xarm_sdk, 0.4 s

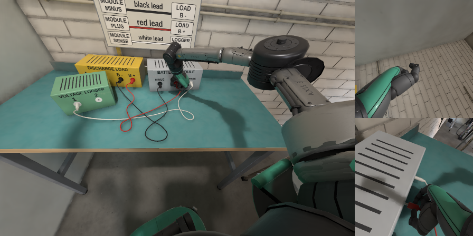R 666 -306 39, 40 20 -89, -28 -90 -33, 3, tips 15 33 106, 18 58 109, 7 45 63, -10 43 56, -22 42 51. L 329 164 746, 50 -70 51, -80 -60 -3, 0, tips 52 -87 73, 17 -80 125, 4 -87 125, -13 -88 121, -28 -92 108. Base. Head -26 38. Camera 149 -37 404, 60 -34 -72, -43 -90 7
right.set_servo_cartesian([665.8, -306.2, 39.2, -159.7, -17.5, -23.9])
right.set_gripper_position(25)
right.move_thumb(15.0, 33.5, 106.3)
right.move_index(18.4, 57.7, 108.7)
right.move_middle(6.7, 44.8, 62.6)
right.move_ring(-10.1, 43.3, 55.5)
right.move_little(-22.0, 41.9, 50.7)
left.set_servo_cartesian([329.4, 164.5, 746.2, -3.4, -59.3, 129.6])
left.set_gripper_position(0)
left.move_thumb(52.0, -87.5, 73.2)
left.move_index(16.9, -80.0, 125.4)
left.move_middle(3.6, -86.7, 125.2)
left.move_ring(-12.7, -87.9, 121.1)
left.move_little(-27.7, -91.7, 108.3)
base.move(0.0, 0.0, 0.0)
head.move(-25.8, 37.8)

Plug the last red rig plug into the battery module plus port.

right.set_servo_cartesian([681.5, -310.1, 39.2, -159.6, -17.6, -24.2])
right.set_gripper_position(0)
right.move_thumb(19.0, 51.5, 96.3)
right.move_index(22.4, 38.7, 95.7)
right.move_middle(6.6, 44.8, 62.7)
right.move_ring(-10.2, 43.6, 55.3)
right.move_little(-21.5, 41.5, 50.9)
left.set_servo_cartesian([331.5, 163.6, 745.8, -3.3, -59.4, 129.5])
left.move_thumb(50.5, -87.5, 72.2)
left.move_index(16.9, -79.9, 125.4)
left.move_ring(-13.3, -88.2, 121.1)
left.move_little(-28.0, -93.1, 107.7)
base.move(0.1, -0.1, 0.0)
